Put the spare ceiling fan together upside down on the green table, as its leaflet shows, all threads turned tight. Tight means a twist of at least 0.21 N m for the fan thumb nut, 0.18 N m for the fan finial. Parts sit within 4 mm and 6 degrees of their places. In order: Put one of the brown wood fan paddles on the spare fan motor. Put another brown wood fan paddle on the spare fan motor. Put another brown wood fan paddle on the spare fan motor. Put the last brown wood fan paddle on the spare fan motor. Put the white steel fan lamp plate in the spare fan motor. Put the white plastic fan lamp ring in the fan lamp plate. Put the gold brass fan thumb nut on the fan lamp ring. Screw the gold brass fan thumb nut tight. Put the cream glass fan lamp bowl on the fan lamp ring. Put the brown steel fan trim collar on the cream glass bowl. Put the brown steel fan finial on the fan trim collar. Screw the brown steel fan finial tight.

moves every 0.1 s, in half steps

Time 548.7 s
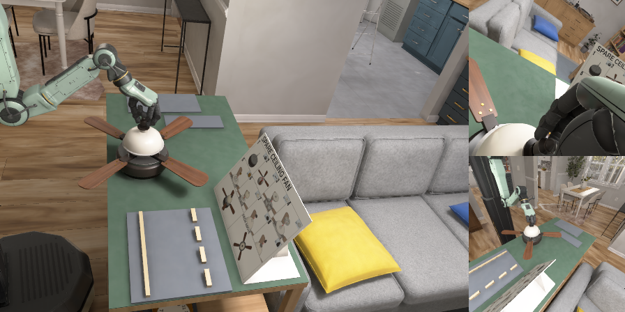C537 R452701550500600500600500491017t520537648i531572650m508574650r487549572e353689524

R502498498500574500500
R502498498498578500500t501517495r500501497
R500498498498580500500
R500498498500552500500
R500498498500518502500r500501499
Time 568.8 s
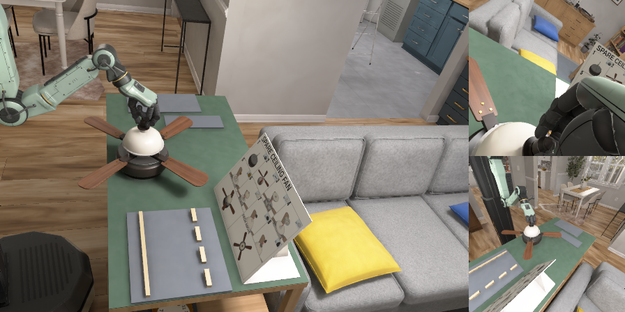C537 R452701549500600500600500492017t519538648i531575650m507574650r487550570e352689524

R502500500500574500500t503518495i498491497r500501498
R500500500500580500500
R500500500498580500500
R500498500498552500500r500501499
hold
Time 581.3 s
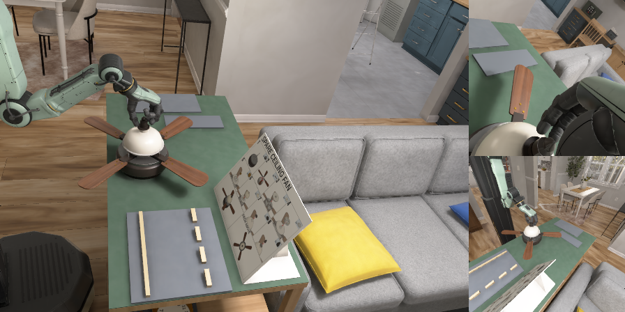C537 R452701549501600499575500566035t520529648i531582650m508583650r487548580e359688523

R500500498502416502500
R502500498502418502500
R502500498500448502500
R500498500500482502500
hold
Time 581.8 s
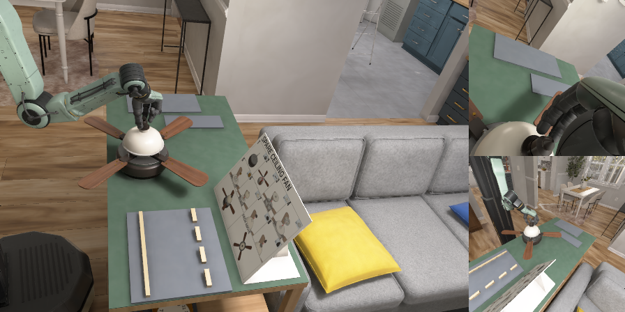C537 R453701549501600499529501596035t520529648i531582650m508583650r487548580e373686522

hold
hold
hold
Rt500503500i500498500m500497500
Rt500504500i500496500m500495500
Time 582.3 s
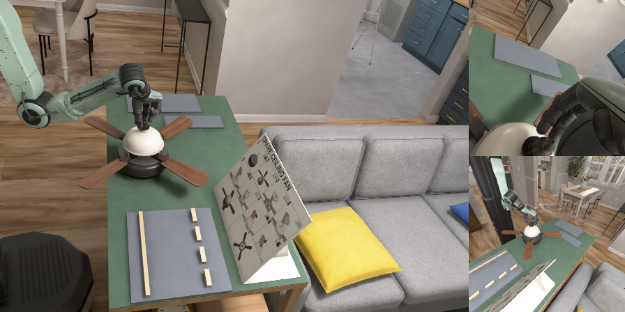C537 R452701549500600499529501596033t520530648i531582650m508583650r487548580e374686522

R498500500500502500500
R500500500500504500500t500503500i500496500m500495500
R500500500500504500500t500503500i500496500m500495500
R500500500500504500500t500503500i500496500m500495500
R500500500500508500500t500503500i500496500m500498500
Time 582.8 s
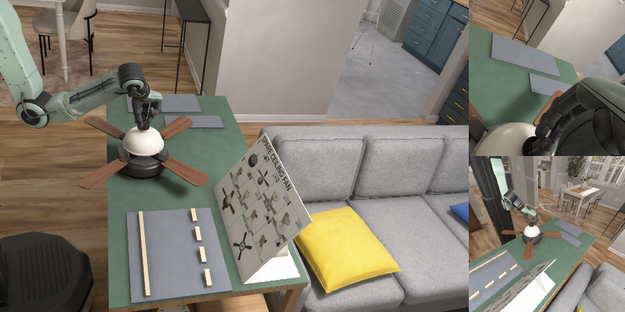C537 R452701549500600500532501595022t520535648i531575650m508575650r487548580e373686522

R500500500500518500500t500499500i500496500m500501500
R500500500500546500500t500503499i499499500m500498499
R500500500500574500500t501509498i499497499m500494498r500501497
R498500500498582498500t501514496i498495498m499492497r500500496
R498500502498578498500t502515496i499494498
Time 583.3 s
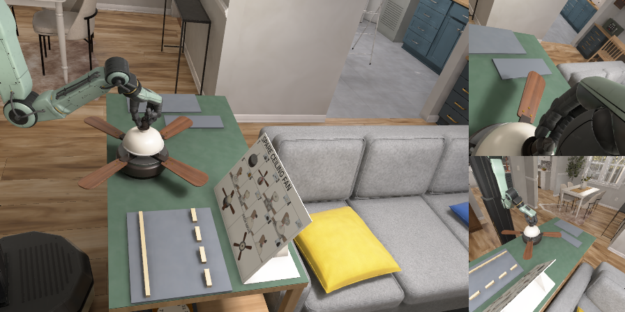C537 R452701549499600499573501568019t519536648i531574650m508574650r487549577e361688523

R500500502500576498500t502516496i499493498m499492497r500500497
R500500500500572498500m500492497r500500497
R500500500498570498500t502516495i499492497m500492497r500500497
R500500502498570500500r500501497
R500500502500572500500r500501497
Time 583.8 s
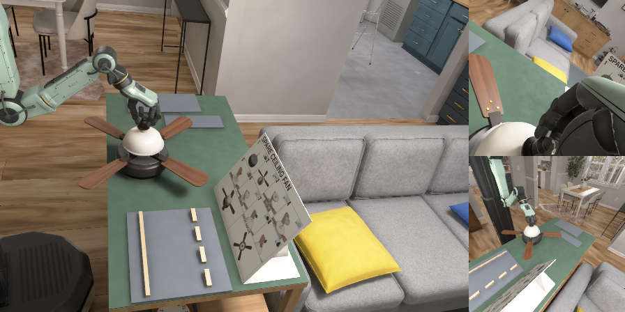C537 R452701549500600500600501505018t519537648i531574649m508574650r487549572e352689523

R502500500500572500500
R502500500498574500500i498492498r500501497
R502500500498580500500
R502500500498580500500
R502498500500552502500r500502498
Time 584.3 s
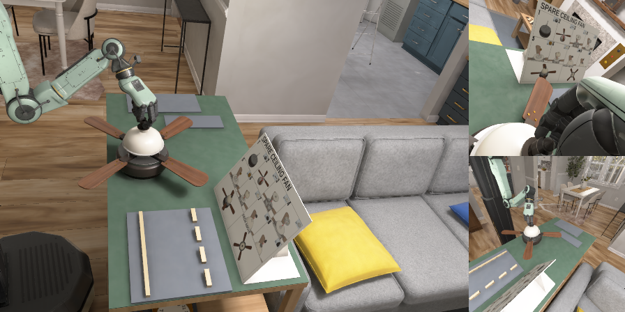C537 R452701549501600500582499443018t519537648i531573650m508573650r487550569e361688529

R500498500500518502500
hold
hold
Rt502513497i499494498m500494498
R500500500500496502500t501505499i500498499m500498499
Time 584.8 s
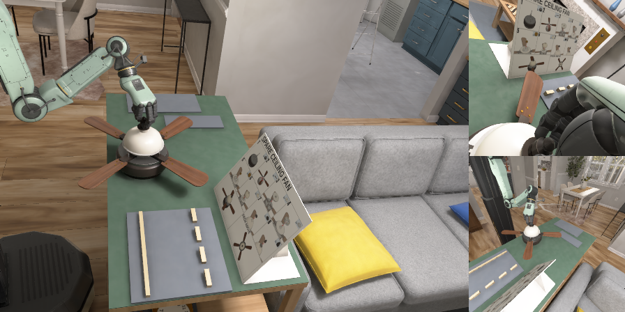C537 R452701549500600500572499431018t519536648i531573650m508573650r487552567e363687530

R500500500500494500500t500499500i500501500m500501500
R500500500500494500500
R500500500500488500500t500499500i500501500m500501500
R500500500500476500500i500501500m500501500
R500500500500454500500t500498500i500503500m500503500
